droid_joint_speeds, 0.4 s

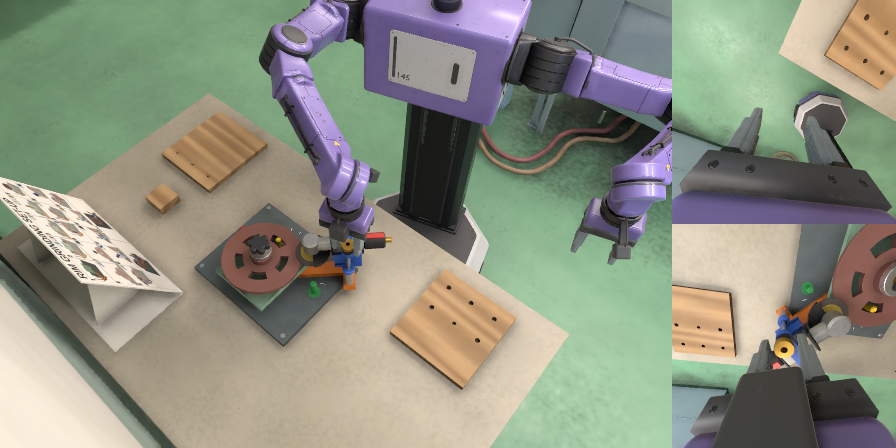R joints 110 4 68 60 87 101 -163, 580 1 1012, 0 0 -100, 3 -100 0, 38. L joints 117 93 77 113 -39 -129 -112, 401 451 1022, 0 0 -100, 1 -100 0, 59. Torso joints 737. Base. Camera 1121 276 1965, -50 -28 -82, -43 90 -4

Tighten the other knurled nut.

[0.00, 0.02, 0.02, 0.03, -0.02, -0.02, 0.81, 1.00, 0.00, 0.00, 0.00, 0.00, 0.00, 0.00, 0.00, 0.37, 0.000, 0.000, 0.000, 0.000]
